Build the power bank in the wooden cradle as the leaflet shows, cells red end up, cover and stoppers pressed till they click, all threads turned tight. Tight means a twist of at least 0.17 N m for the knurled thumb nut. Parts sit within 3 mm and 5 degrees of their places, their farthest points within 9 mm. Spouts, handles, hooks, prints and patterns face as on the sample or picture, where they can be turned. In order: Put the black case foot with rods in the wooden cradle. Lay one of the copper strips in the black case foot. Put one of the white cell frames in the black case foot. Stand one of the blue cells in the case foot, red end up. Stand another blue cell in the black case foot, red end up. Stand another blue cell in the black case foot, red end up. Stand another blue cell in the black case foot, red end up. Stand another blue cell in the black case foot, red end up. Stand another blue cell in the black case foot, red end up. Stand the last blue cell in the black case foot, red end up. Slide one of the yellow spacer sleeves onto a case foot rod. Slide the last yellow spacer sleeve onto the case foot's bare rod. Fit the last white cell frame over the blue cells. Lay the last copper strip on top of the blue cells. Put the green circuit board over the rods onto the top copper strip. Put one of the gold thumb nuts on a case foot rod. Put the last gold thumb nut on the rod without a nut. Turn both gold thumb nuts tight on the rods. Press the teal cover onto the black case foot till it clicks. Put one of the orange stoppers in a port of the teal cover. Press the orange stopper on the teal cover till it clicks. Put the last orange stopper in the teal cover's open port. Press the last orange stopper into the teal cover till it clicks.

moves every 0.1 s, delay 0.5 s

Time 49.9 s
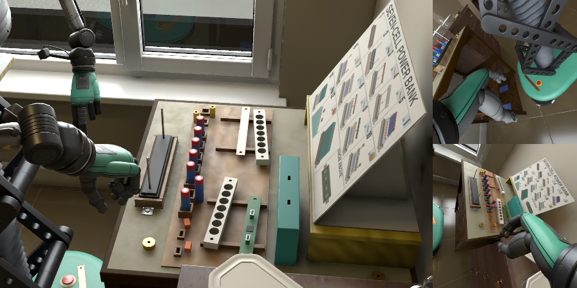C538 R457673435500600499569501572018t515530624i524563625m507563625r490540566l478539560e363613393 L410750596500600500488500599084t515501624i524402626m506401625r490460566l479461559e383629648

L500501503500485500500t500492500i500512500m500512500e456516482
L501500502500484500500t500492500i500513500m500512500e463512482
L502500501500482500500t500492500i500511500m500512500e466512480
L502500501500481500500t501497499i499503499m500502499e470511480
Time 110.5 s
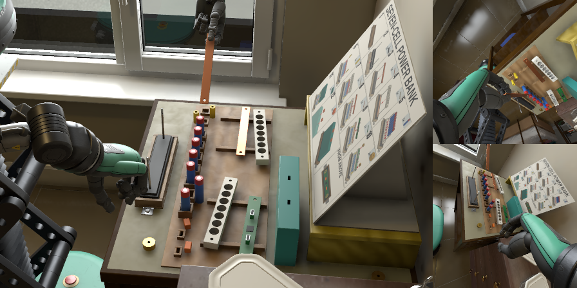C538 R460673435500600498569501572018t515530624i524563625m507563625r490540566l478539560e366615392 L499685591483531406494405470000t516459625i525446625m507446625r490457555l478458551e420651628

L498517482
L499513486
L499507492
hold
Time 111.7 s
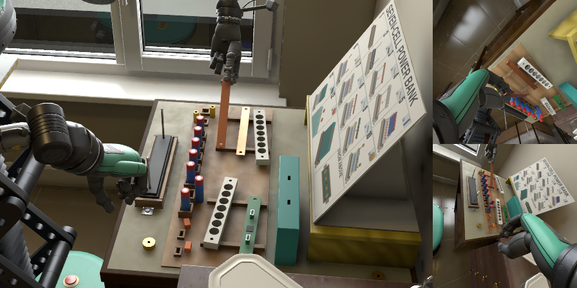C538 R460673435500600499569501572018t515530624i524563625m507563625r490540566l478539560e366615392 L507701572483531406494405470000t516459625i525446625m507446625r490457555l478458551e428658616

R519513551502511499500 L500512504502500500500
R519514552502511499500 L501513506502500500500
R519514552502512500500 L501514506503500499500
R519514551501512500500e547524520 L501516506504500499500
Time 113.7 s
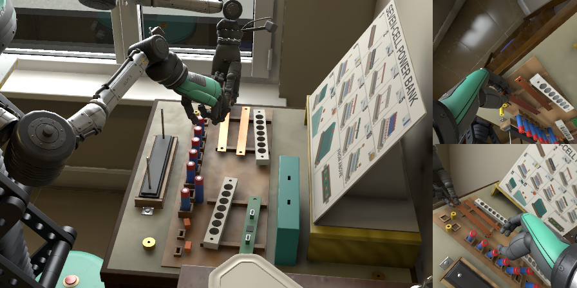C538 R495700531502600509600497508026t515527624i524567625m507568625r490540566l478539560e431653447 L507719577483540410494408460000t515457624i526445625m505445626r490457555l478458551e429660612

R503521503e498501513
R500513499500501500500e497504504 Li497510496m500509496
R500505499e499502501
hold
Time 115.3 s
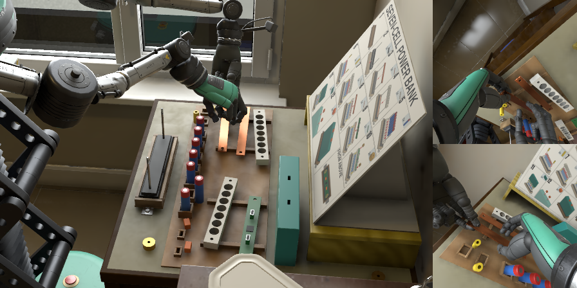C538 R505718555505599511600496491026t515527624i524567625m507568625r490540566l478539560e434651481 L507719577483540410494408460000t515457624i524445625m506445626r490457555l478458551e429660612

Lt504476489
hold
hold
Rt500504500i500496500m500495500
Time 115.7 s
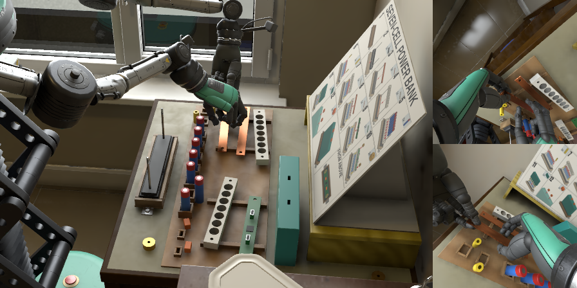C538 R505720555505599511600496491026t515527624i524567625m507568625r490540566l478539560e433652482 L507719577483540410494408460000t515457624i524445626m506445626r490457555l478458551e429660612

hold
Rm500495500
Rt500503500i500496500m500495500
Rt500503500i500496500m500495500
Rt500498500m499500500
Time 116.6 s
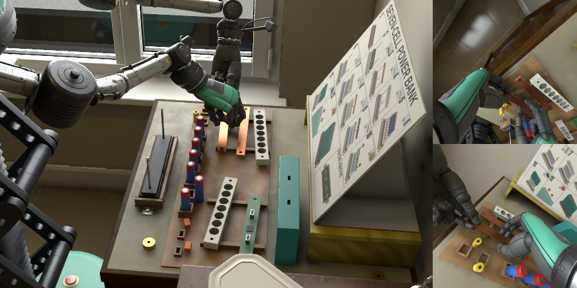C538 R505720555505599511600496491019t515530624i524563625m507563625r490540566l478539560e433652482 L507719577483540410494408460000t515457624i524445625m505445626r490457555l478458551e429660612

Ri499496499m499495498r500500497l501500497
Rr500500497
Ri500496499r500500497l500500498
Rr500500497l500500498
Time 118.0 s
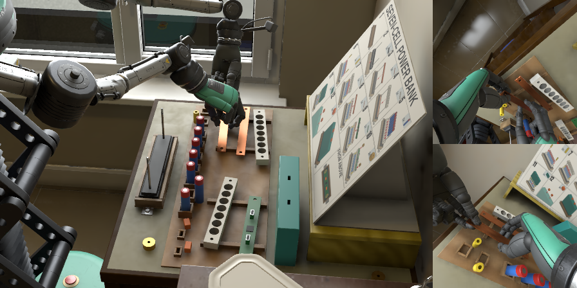C538 R505720555505599511600496491016t514531624i524562625m506562625r491541557l479540552e433652482 L507719577483540410494408460000t514459625i523443626m505444627r490457555l478458551e429660612

Li500501501r500501504l500501505
Ll500501503
Lr500500502l500500502
Lr500500502l500500502
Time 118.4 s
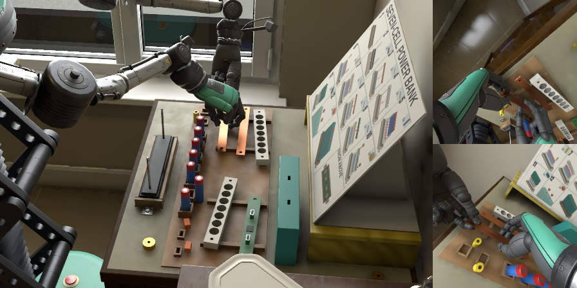C538 R506721555505599511600496491016t514531624i524562625m506562625r490541557l478541552e433652482 L507719577483540410494408460006t514462624i524441625m504441625r490457556l478459551e429660612

hold
Lr500500502
L500499505
L501498515r500500502
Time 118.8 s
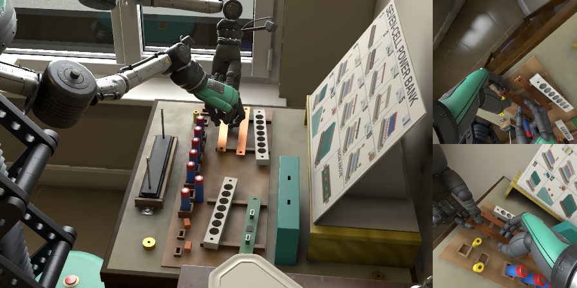C538 R505721555505599511600496491016t514531624i524562625m506562625r490542556l478542551e433652482 L507719577483540410494408460013t515467624i524439626m506439625r490459562l479461557e429660612

L502495523500501500500
L503491526500502499500
L503485523501506496500
L502480517502511492500
R499494500 L501473512502514490500
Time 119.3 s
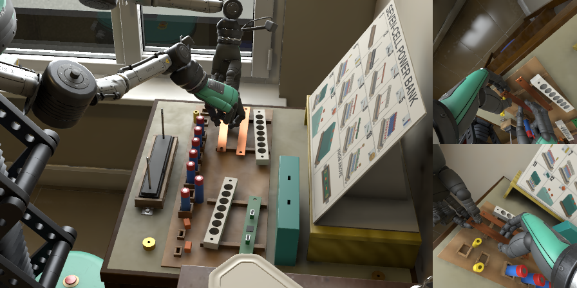C538 R505721555505599511600496491016t514531624i524562625m506562625r490542556l478542551e433652482 L507718579483540410494408460013t515467624i524439626m506439625r490459565l478461559e429660612

R499484500 L500469511502515490500
R498474498 L497469511502515489500
R496467494 L492474509501515489500
R489467487499500500500 L491481505501515490500
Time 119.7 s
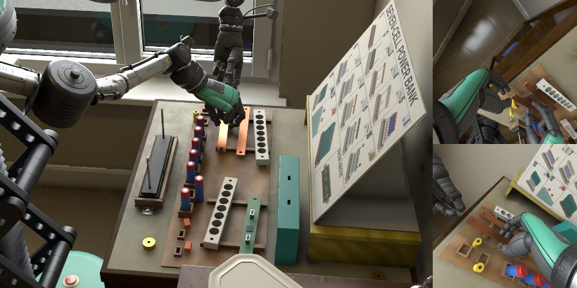C538 R506721555505599511600496491016t514531624i524562625m506562625r490542556l478542551e433652482 L508713590477543412485410460013t515467624i524439626m506439625r490459566l478461559e431656615

R479473478498500501500e506494465 L493487502501515490500
R471480470497501501500e503496460 L495492500502516490500
R467486466496501501500e499499458 L495494500502515489500
R465489465496500501500e496501459 L494494499502515489500
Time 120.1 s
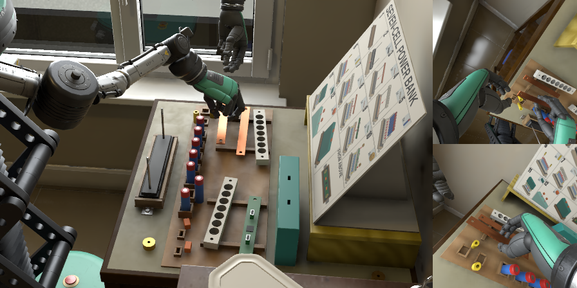C538 R505713554505599511600496491016t514531624i524562625m506562625r490542556l478542551e434651479 L507702594467549419466414462013t515467624i524439626m506439625r490459566l478461559e429653619

R465489465496500501500e494500461 L492492500501515490500
R464488465496500501500e493498463 L491490501501515490500
R464489465496500501500e491497464 L490490501501515489500
R466489466496501501500e490497467 L490490500502515489500
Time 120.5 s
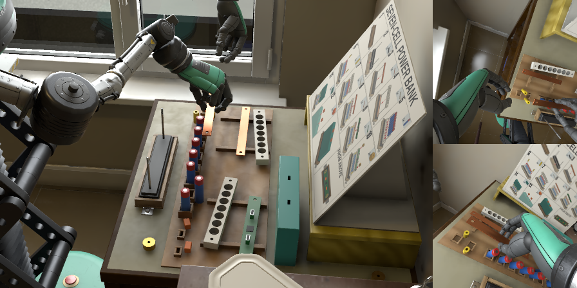C538 R495702545505600508599496490016t514531624i524562625m506562625r490542556l478542551e437649465 L504697595458556429446422470013t515467624i524439626m506439625r490459566l478461559e426651624

R469490468497501501500e490496471 L490490501502515490500
R475495475497500501500 L490491501502515490500
R484503484 L489491501501515490500
R492506493 L489490501501515490500e487490512
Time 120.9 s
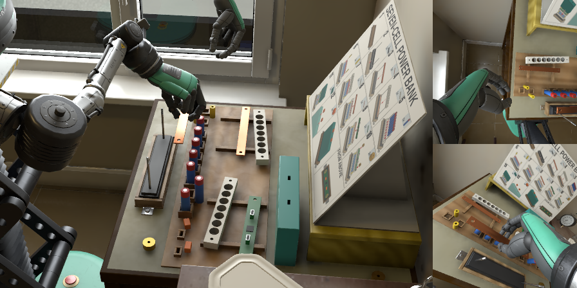C538 R481698530505600503599495491016t514531624i524562625m506562625r490542556l478542551e434649449 L501694596453565440429432483013t515467624i524439626m506439625r490459566l478461559e422651627

R497504498 L489490501501515489500
L489490501502515489500
L489491500502515490500
R500500500500500501500 L489490501502515490500
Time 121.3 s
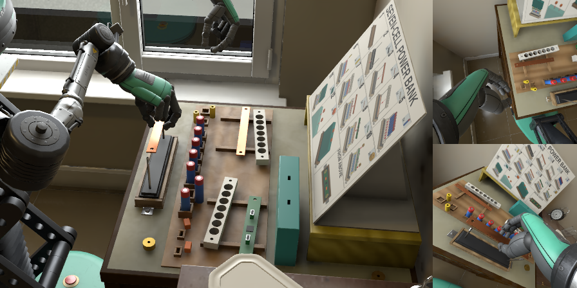C538 R469694517505600499599495490016t514531624i524562625m506562625r490542556l478542551e430648436 L496691597451574454417444498013t515467624i524439626m506439625r490459566l478461559e417649632

L489491501501515490500
R500499500 L488491501501515490500
L488491501501515490500
L488490501502515490500
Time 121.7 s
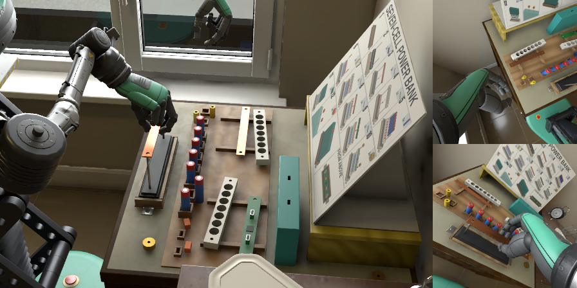C538 R468696516504600499599496491016t514531624i524562625m506562625r490542556l478542551e429648434 L492687597455582466411458516013t515467624i524439626m506439625r490459566l478461559e411645637

L488490501502515490500
L488491501501515489500
L488491501501516489500
L488491501502516490500
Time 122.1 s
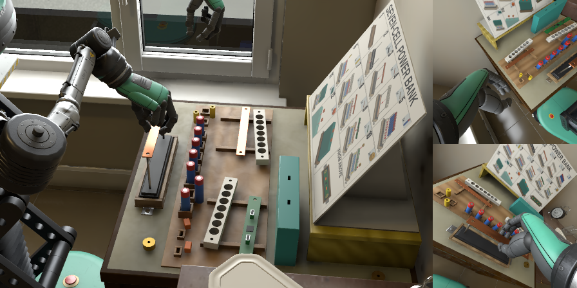C538 R468696516503600499599496491016t514531624i524562625m506562625r490542556l478542551e429648434 L487684598461589478411470535013t515467624i524439626m506439625r490459566l478461559e405640641

L488491501502515490500
L488491502501515490500
L487491502501515490500
L488491502502514490500
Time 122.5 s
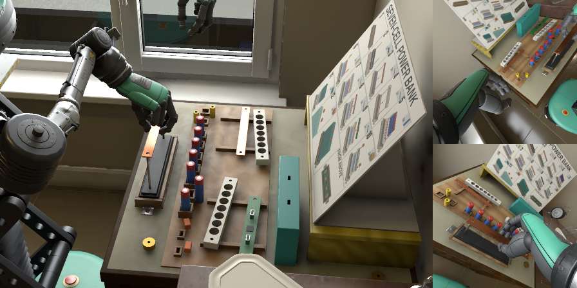C538 R468696516504600499599496491016t514531624i524562625m506562625r490542556l478542551e429648434 L483680599472595488418483554013t515467624i524439626m506439625r490459566l478461559e399633645

L488492502502514491500
L490493502502512493500
L493495501501509495500
L496497500501505497500
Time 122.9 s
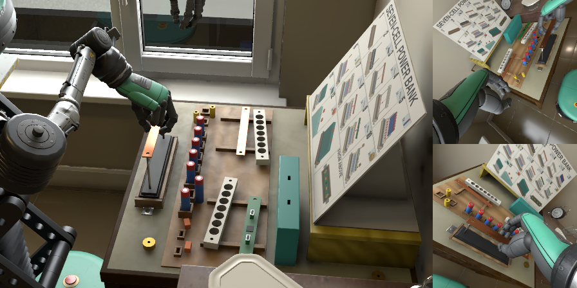C538 R468696516503600499599496491016t514531624i524562625m506562625r490542556l478542551e429648434 L478676600487599496432494573013t515467624i524439626m506439625r490459566l478461559e391640645

L499499500500502499500
hold
L500500500500500500500
hold
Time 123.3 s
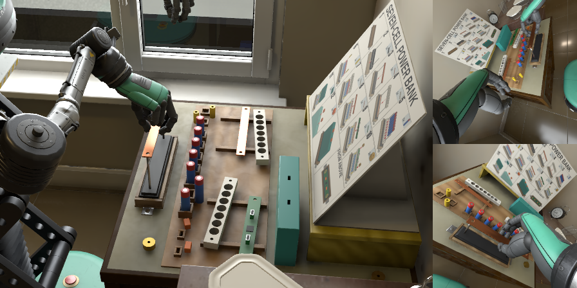C538 R468696516504600499599496491016t514531624i524562625m506562625r490542556l478542551e429648434 L474673600497600500444499583013t515467624i524439626m506439625r490459566l478461559e387644643

hold
R499501500
R499502501501501500500t500509497m500496499r500501500
R499503501
R500503500
hold
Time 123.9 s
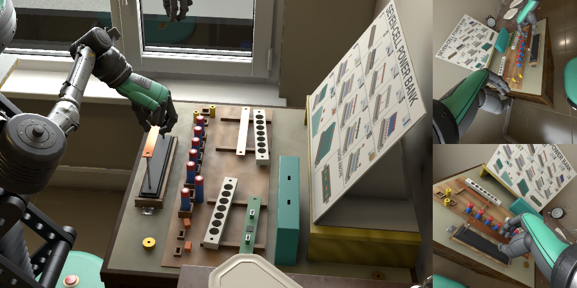C538 R468696516504600499599496491016t514531624i524562625m506562625r490542556l478542551e429648434 L474673601499600500447500585013t515467624i524439626m506439625r490459566l478461559e386645643

hold
hold
R499499501500501499500
R499499501499501498500
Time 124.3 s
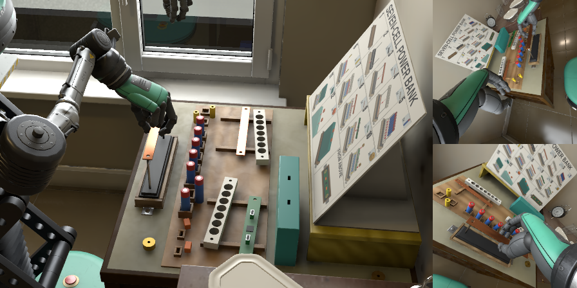C538 R468697517503600500599497490016t514531624i524562625m506562626r490543556l478542551e429649435 L474673600499600500447500585013t515467624i524439626m506439625r490459566l478461559e386645643

R499499501499501498500
hold
hold
hold
R500500500499500500500
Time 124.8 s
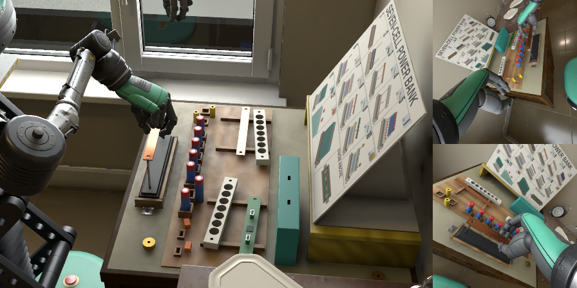C538 R468697517504600500599496489016t514531624i524562625m506563626r490543556l478542551e429649435 L474673600499600500447500585013t515467624i524439626m506439625r490459566l478461559e386645643

R500501500498501501500
R500503500
R500504500
Rt502509498m500494498
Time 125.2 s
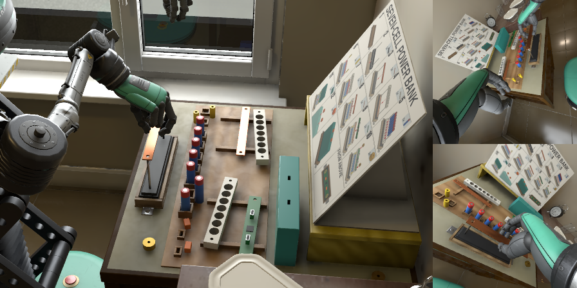C538 R468697517506600499599494488016t514531624i524562625m506563626r490543556l478542551e429649435 L474673601499600500447500585013t515467624i524439626m506439625r490459566l478461559e386645643

hold
hold
R500509500
R500518500
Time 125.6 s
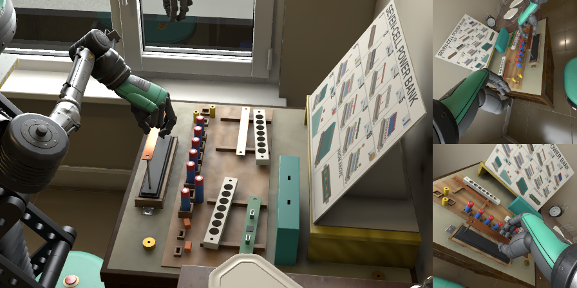C538 R468698517505600497599495487016t514531624i524562625m506563626r490543556l478542551e429649436 L474673601499600500447500585013t515467624i524439626m506439625r490459566l478461559e386645643

R500525500
R500527500e496507501
R499527500e497507501
R500524500e496507501
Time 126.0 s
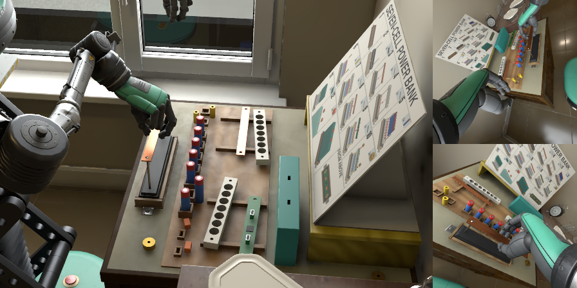C538 R468699517505600497599495488016t515531624i524562625m506562626r490543556l478542551e429650437 L474673600499600500447500585013t515467624i524439626m506439625r490459566l478461559e386645643

R500518500e497506501
R500511500
hold
hold
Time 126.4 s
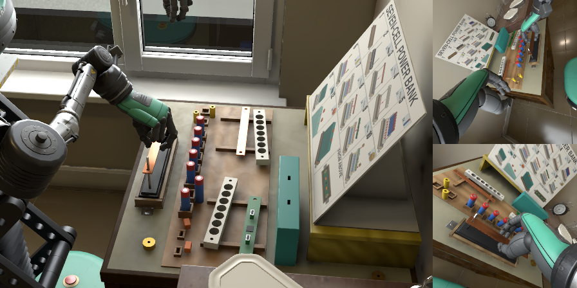C538 R468709517505600497599495488016t515531624i524562625m506562626r490543556l478542551e428653437 L474673600499600500447500585013t515467624i524439626m506439625r490459566l478461559e386645643

R500499500
hold
Rt501507498i500497499m500496498
Rt500502500i500499500m500499500
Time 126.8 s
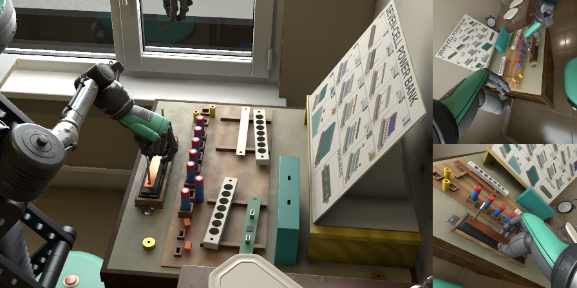C538 R468717517505600497599495488016t515531624i524562625m506562626r490543556l478542551e426655438 L474673601499600500447500585013t515467624i524439626m506439625r490459566l478461559e386645643

R500498500t500499500i500501500m500501500
Rt500499500i500502500m500501500
R500496500t500498500i500502500m500502500
R499487499t500497500i500503500m500504500r500500501l500500501
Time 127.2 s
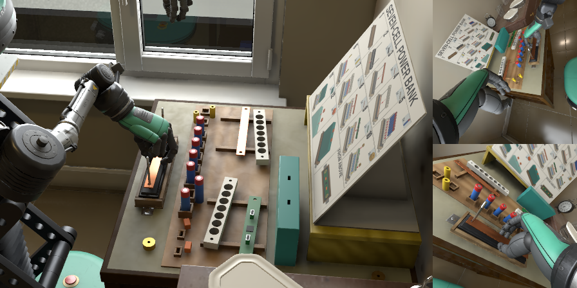C538 R468717517505600497599495488016t515531624i524562625m506562626r490543556l478542551e426656438 L474673600499600500447500585013t515467624i524439626m506439625r490459566l478461559e386645643

R501477498t500491500i500509500m500510500r500499502l500498504
R508471492t500488500i500513500m500513499r500498506l500499503
R517472483r500499504l501498505
R527483472500502501500l500500503e499483480
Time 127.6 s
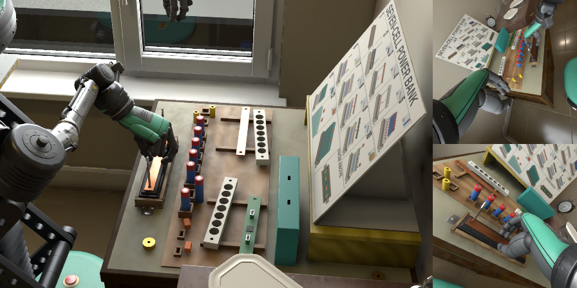C538 R468717517505600497599495488019t515530624i524563625m507563626r490543556l478542551e426655438 L474673600499600500447500585013t515467624i524439626m506439625r490459566l478461559e386645643

R534495463501504502500r500500502l500500503e496484479
R539501459501504502500l500500502
R539503459501503502500r500500502
R539504460501503502500r500500502
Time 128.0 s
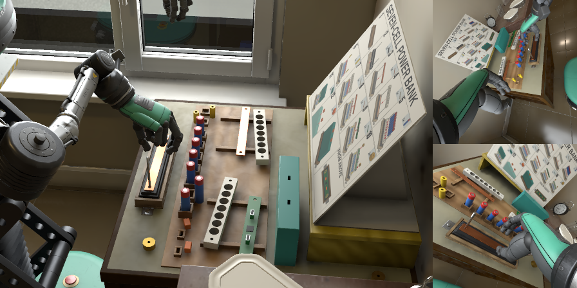C538 R470707515505600497599495487039t515520624i524574625m507574625r490541560l478540554e427653436 L474673601499600500447500585013t515467624i524439626m506439625r490459566l478461559e386645643

R538504460501503501500r500500502l501500501
R534509464501503501500e499494494
R528515470500503501500r500500502
R517519482r500499501l500499501
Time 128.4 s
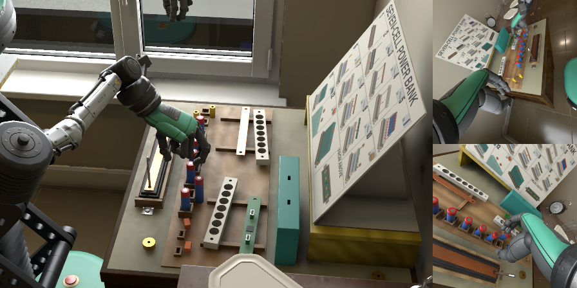C538 R485705500502600498598497483046t514517624i524577625m507577625r490541563l478540558e426646427 L474673600499600500447500585013t515467624i524439626m506439625r490459566l478461559e386645643

R506519494r500499501
R500513500
hold
hold
